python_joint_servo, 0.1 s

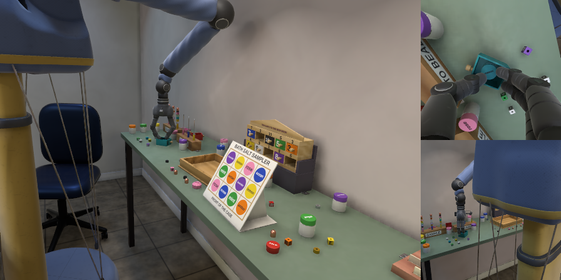R joints 84 23 -127 111 -55 -19 41, 561 -75 47, 0 0 -100, -70 72 -1, 22, tips 0 -19 177, 15 19 178, -15 32 179. Torso joints 921. Base. Camera -338 -1343 442, 68 68 -26, 72 -70 4
arm.servo_j([1.463, 0.397, -2.209, 1.944, -0.962, -0.336, 0.707])
arm.gripper.move(0.022)
arm.move_thumb(0.000, -0.019, 0.177)
arm.move_index(0.015, 0.019, 0.178)
arm.move_middle(-0.015, 0.032, 0.179)
torso.move(0.921)
base.move(0.000, 0.000, 0.000)

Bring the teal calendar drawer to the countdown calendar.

arm.servo_j([1.473, 0.399, -2.202, 1.958, -0.973, -0.332, 0.718])
arm.gripper.move(0.018)
arm.move_thumb(0.000, -0.019, 0.176)
arm.move_index(0.015, 0.018, 0.178)
arm.move_middle(-0.015, 0.024, 0.178)
